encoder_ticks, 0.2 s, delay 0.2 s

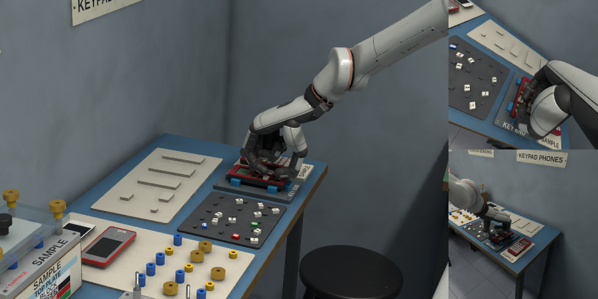R joints 16 2 125 28 23 -52, 581 -82 38, 1 0 -100, 100 4 1, 3, tips 25 49 155, 25 85 157, 9 62 105, -14 58 93, -31 57 84. Torso joints 425. Base. Camera 41 1292 705, 40 -83 -38, -89 -45 5
2226,2072,3475,2369,2306,1452,3,25,49,155,25,85,157,9,62,105,-14,58,93,-31,57,84,425,0,0,2048

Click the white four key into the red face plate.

2228,2078,3487,2402,2289,1423,3,25,49,155,25,84,157,9,62,106,-14,57,94,-30,56,84,425,0,0,2048
